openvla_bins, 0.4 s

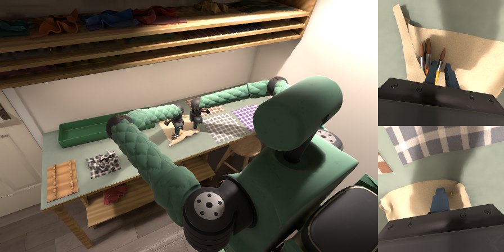R 46 8 1518, -4 74 67, 44 62 -65, 0. L -85 51 1462, -5 74 67, -38 -63 67, 20. Base. Camera 1045, 4 -74 -68

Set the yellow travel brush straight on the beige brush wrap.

128 128 128 128 128 128 1 128 128 128 128 128 128 20 128 128 128
